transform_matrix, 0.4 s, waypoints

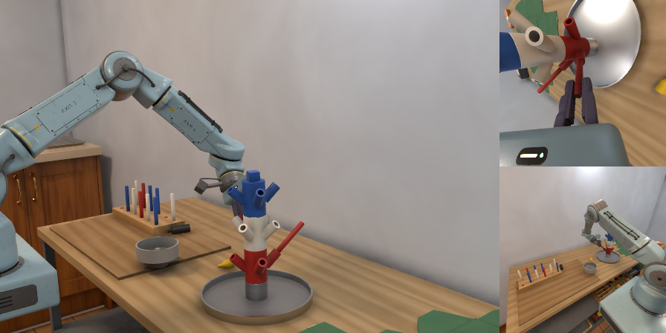R 598 -167 152, -26 -66 -70, -25 75 -61, 10. Base. Camera -105 -1153 521, 58 79 -20, 80 -60 -3
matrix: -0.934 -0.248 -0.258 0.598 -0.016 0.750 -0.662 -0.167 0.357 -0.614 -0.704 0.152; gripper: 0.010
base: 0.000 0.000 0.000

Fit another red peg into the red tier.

matrix: -0.934 -0.247 -0.257 0.597 -0.016 0.749 -0.662 -0.167 0.357 -0.614 -0.704 0.151; gripper: 0.023
